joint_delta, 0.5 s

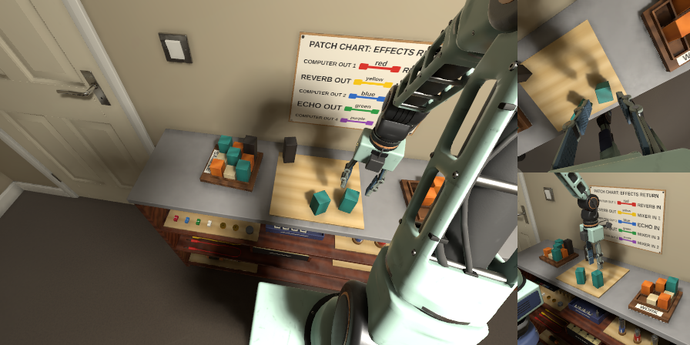R joints 8 23 -3 123 2 34 3, 419 -69 981, 0 0 -100, -25 -97 0, 58. Torso joints 442. Base. Camera -8 147 1569, 58 10 -81, 16 -99 0

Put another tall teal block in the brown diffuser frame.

R507552505500503448487500 B500500500
